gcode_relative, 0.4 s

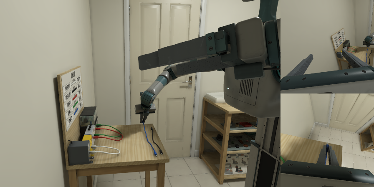R 436 -549 896, 3 -60 -80, -100 -5 0, 11. L 513 298 1349, 69 -68 -23, -72 -68 -16, 128. Base. Camera 613 656 1380, -13 -96 -23, -99 13 0

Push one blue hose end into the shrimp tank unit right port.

T1 G91 G1 X75.2 Y-5.9 Z32.8 A0.3 B-0.1 C27.6 S0.0
